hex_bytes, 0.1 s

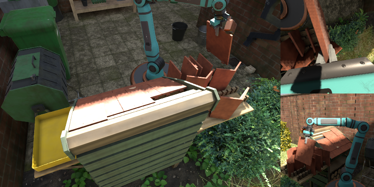R 546 566 1058, 30 95 10, 88 -32 36, 11. Base. Camera 1630, 0 75 66, 100 0 0

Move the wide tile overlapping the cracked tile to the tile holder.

7F083287E90E7E17CEFFF800800800
